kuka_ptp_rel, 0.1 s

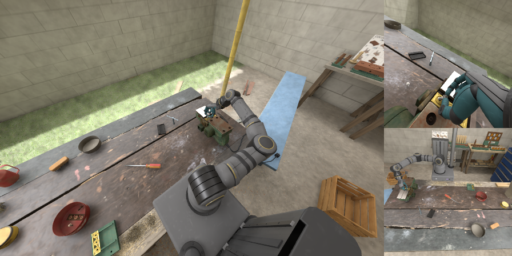R joints 104 91 93 82 -63 71 -18, 391 -332 946, -10 36 -93, 99 -1 -11, 2, tips 14 27 90, 16 47 92, 6 37 57. Torso joints 594. Base. Head -38 52. Camera -2 110 1560, 49 -39 -78, -62 -78 0

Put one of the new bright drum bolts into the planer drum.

PTP_REL {A1 1.26, A2 -1.46, A3 -0.60, A4 3.67, A5 -2.55, A6 -2.48, A7 0.97}
GRIP(0.3)
